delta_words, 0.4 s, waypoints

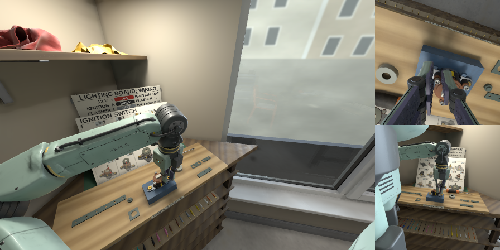R -75 382 321, -13 98 11, -62 1 -79, 11. Base. Camera 484, 0 47 88, 100 0 0

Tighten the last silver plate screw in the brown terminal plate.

R right 3 away 7 ccw 43 open 12 B500500500
